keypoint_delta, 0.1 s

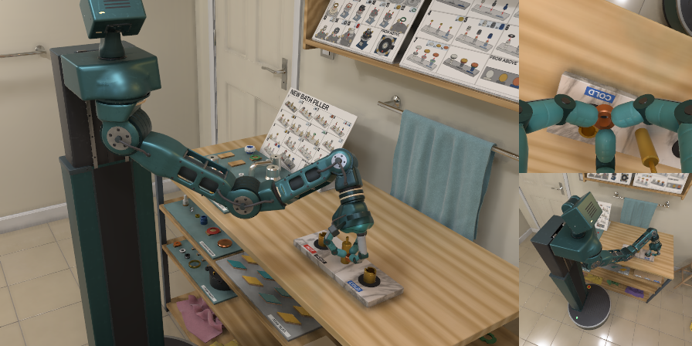R 236 773 1154, 0 100 0, -37 0 93, 15, tips 0 -17 136, 13 7 136, -14 8 136. Base. Camera 899, 1 42 91, 100 -1 0

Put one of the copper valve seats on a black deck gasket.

R507500505497499515504499486t500504498i492498495m508498495
